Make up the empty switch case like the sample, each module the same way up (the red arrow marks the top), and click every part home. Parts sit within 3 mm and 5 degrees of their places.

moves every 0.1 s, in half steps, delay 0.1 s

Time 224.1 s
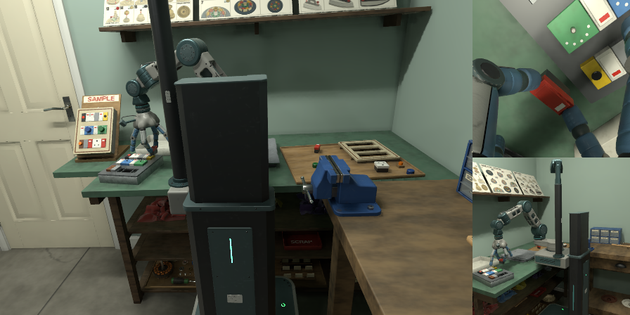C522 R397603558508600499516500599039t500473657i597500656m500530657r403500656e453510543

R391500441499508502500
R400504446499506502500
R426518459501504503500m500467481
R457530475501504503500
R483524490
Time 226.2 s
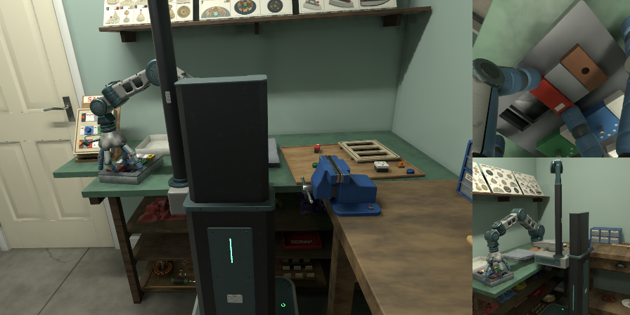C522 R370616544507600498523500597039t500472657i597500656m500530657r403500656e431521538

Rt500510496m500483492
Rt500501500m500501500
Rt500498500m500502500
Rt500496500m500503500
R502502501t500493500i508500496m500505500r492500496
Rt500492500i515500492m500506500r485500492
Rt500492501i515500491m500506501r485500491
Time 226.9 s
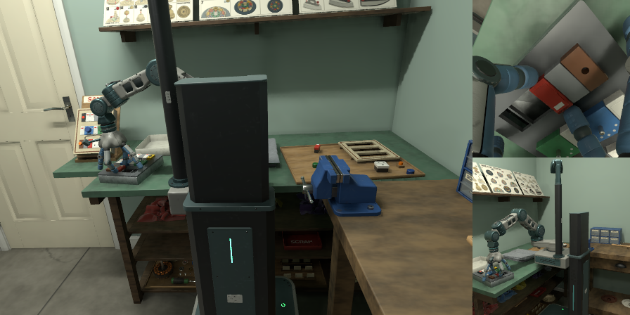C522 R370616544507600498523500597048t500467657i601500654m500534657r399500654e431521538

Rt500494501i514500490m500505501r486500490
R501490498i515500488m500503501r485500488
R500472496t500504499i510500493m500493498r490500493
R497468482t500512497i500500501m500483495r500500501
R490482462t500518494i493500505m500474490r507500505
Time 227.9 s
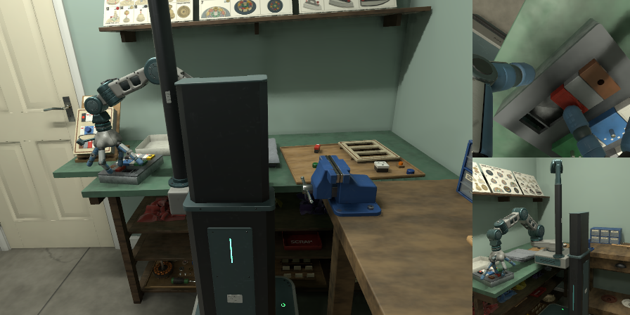C522 R369613537507600499523499597049t500464657i624500638m500532656r376500638e430520535

R500516500500498500500m500506502
Rm500507503
Rm500509504
hold
R500504500t500487500m500525504
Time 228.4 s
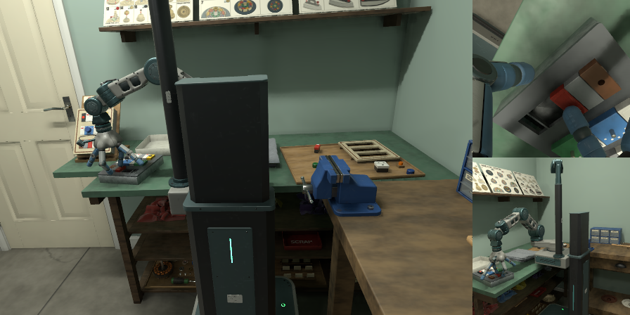C522 R369614537507600501523498597049t500464657i624500638m500532655r376500638e430520534

R500484500t500484500m500532503
R514464513m500534502
R540450530m500515500
R568456549m500496499
R590478564498498499500m500490499e576472533
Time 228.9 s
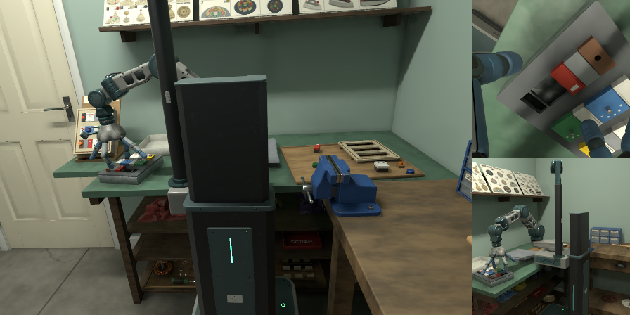C522 R375606541507600499522499597096t500448657i624500638m500563658r376500638e435516536

R602496571m500491499e585480533
R605500573m500495500e582476530
R606500572499500497500
R606500569
R609500564499498497500
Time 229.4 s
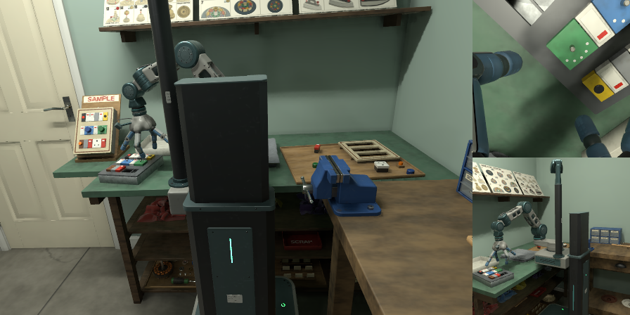C522 R405605562507600499521500598086t500448657i624500638m500552657r376500638e462507545

R612498561
R616500556
R617500550499500497500
R618500544
R620500540
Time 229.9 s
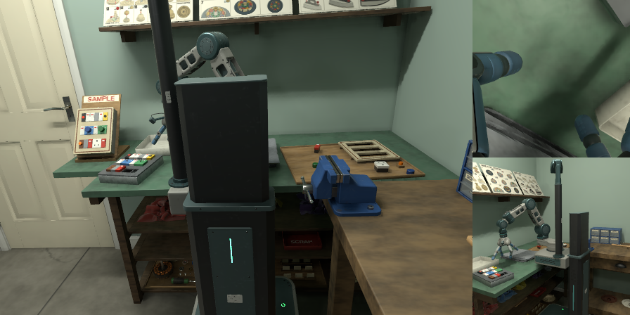C522 R437605577508600498520500598085t500448657i624500638m500552657r376500638e484501547

R623500535501498498500
R623498531
R623498528499498497500
R625500524
R626502518499500497500
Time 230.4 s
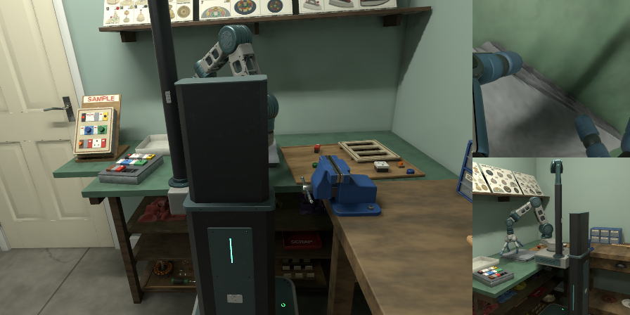C522 R470605585509600498518500598085t500448657i624500638m500552657r376500638e504497543

R626500514
R627500509
R626500507499500497500
R626500502
R627500498499498497500
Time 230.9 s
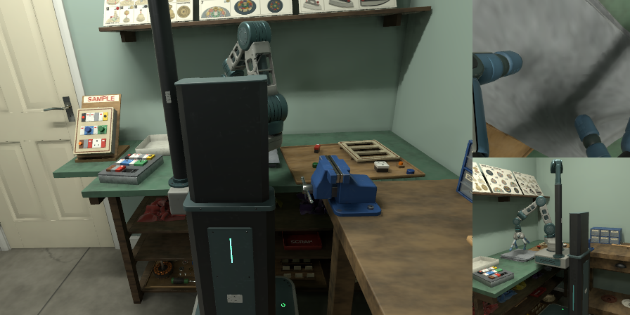C522 R502605588510600498518500598085t500448657i624500638m500552657r376500638e517495538

R627500493
R627500489e550502469
R626500483501500498500
R626498479
R623500477499500497500
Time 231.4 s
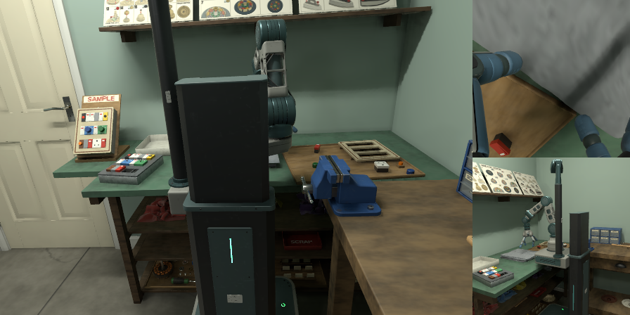C522 R540605584510599498516500599085t500448657i624500638m500552657r376500638e533495528

R623500472499498497500
R623500468
R622500462
R619500456
R618500453500500496500
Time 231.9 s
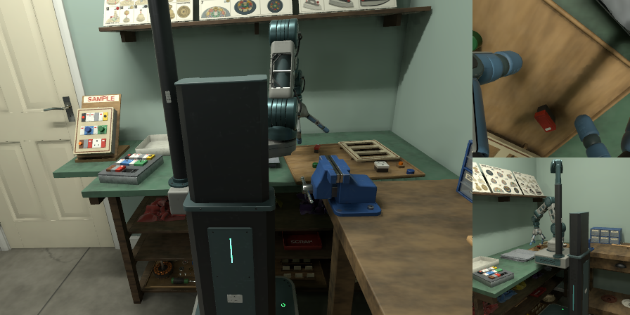C522 R570605576511599498515500599085t500448657i624500638m500552657r376500638e542496524

R615500447
R612500443501498498500
R609500436501498498500e545512466
R606500430e544514465
R602498425499500497500e541512466
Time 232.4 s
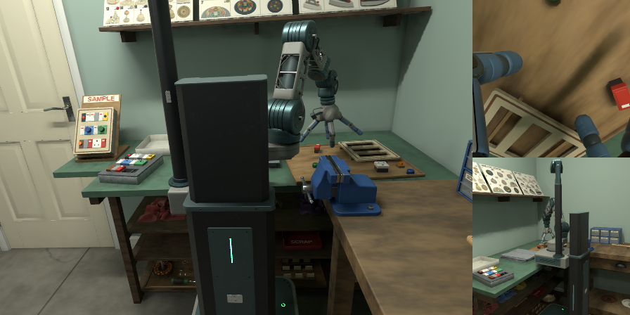C522 R601605560512599498514500599085t500448657i624500638m500552657r376500638e554499517

R600498424
R601500422
R601502422501498498500
R596506427
R591516428499500497500
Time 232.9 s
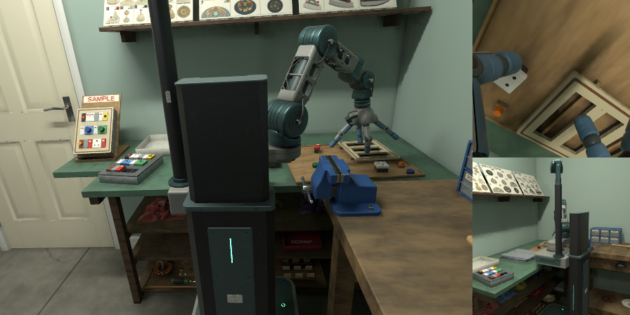C522 R629605539512599499512500599085t500448657i624500638m500552657r376500638e566503509

R569532445
R537548473
R511544493
R501526503
hold
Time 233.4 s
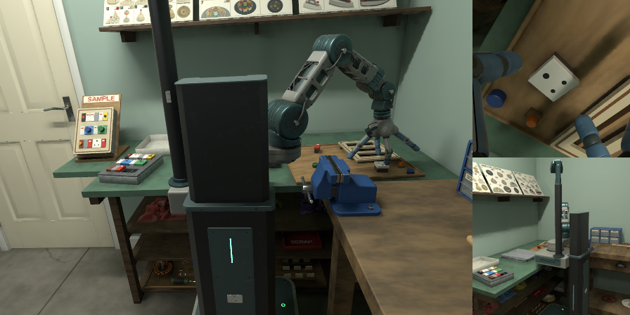C522 R641614530513599498512500599085t500448657i624500638m500552657r376500638e577510506

R497502501
hold
hold
hold
R500518500501500498500t500512500m500488500
R501534498
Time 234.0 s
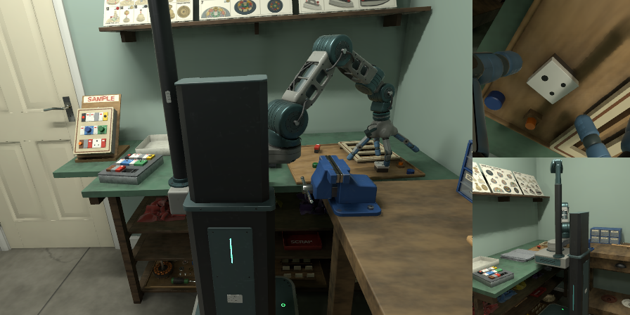C522 R641615530514599498513500599085t500448657i624500638m500552657r376500638e578510507

R501530498t500512500m500488500
R502516501t500512500m500488500
R500506500t500512500m500488500
R500502500t500502500m500498500
Rt500507498i497500502m500487496r503500503
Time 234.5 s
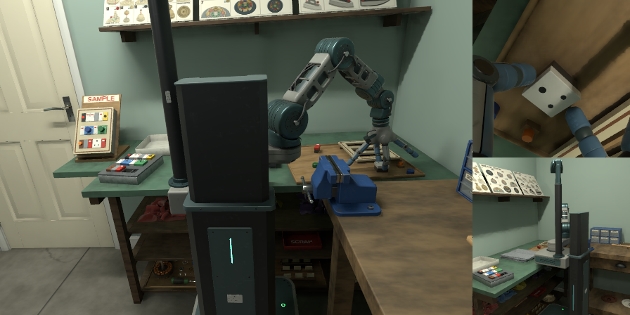C522 R641621530514599499513500599048t500468657i624500638m500534658r376500638e580513507

Rt500517493i495500505m500473488r505500505
Rt500527487i493500506m500461478r507500506
R500500500t500526486i493500505m500462477r507500506
R500498500i493500505r507500505
R500488500t500525487i493500505r507500505
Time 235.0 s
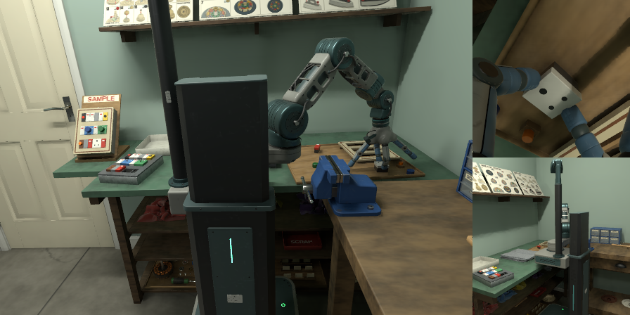C522 R641621530514599499513500599038t500472656i616500644m500529656r383500645e580513507

R500474500t500524488i493500505r507500505
R500458500i493500505r507500505
R496446502500498500500i493500504r507500505
R480432518500492500500i493500504r505500503
R458428540500484500500i492500504r501500501e452468495
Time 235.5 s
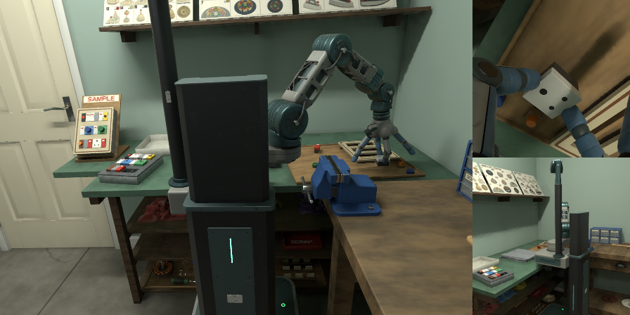C522 R641611530515599499511499599038t500472656i606500651m500529656r394500652e574507506

R432452565497474501500i493500504r499500499
R417482579499466502500
R411498589499462502500i497500502r498500498
R409500588500464500500
R407500587500464500500
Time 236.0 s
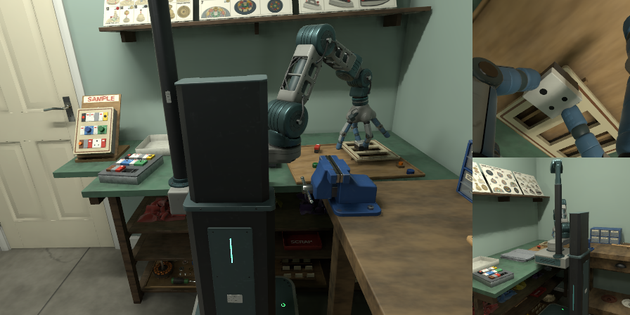C522 R623602547514599502487500599038t500472656i598500656m500529656r393500652e563502509

R407500584499462502500
R404500581499462502500
R400500576502464501500
R396500571502464501500
R394500566499464502500
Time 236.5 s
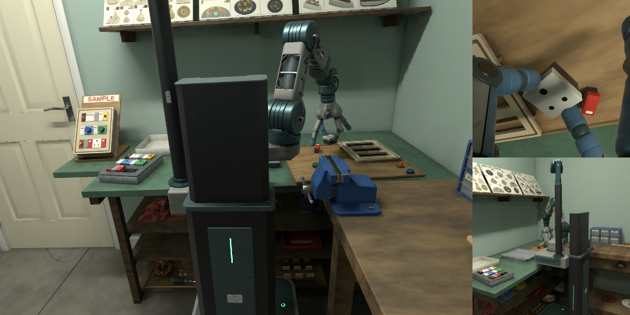C522 R594603572513599507450500587038t500472656i598500656m500529656r392500651e551498518

R390500561499464502500e468498519
R387500554500464500500
R386498549500464500500
R384500548499464502500
R381500544499462502500
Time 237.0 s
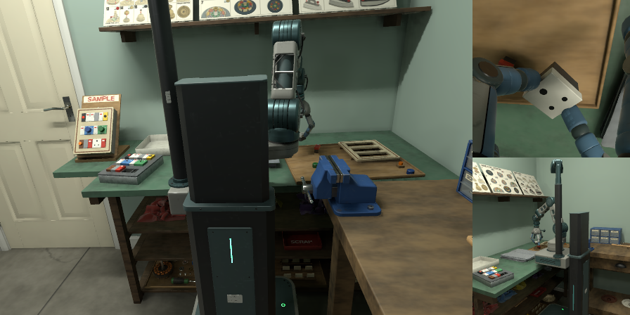C522 R566602586511599510426501568038t500472656i598500656m500529656r392500651e543497522

R381500537500462500500
R380498531500464500500
R378500526499464502500
R377500521499464502500
R375500515502464501500
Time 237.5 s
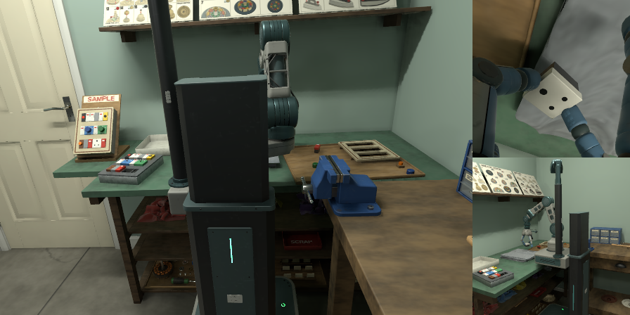C522 R530603596506599513406501535038t500472656i598500656m500529656r392500651e531496530

R376500511502464501500
R376500506499462502500
R374500501499462502500e462510522
R375500496500464500500
R377498488500464500500m500461476r499500499
